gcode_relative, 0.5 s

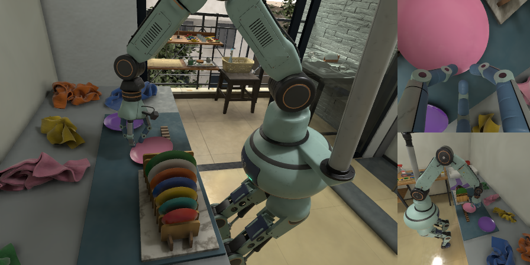R 451 -86 61, 0 12 -99, 96 28 3, 24, tips 0 -20 146, 17 10 147, -18 10 146. Base. Camera 440 627 548, -24 -81 -53, -97 23 9

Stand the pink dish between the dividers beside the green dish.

G91 G1 X-21.8 Y-19.7 Z3.6 A8.0 B-7.2 C17.1 S24.3
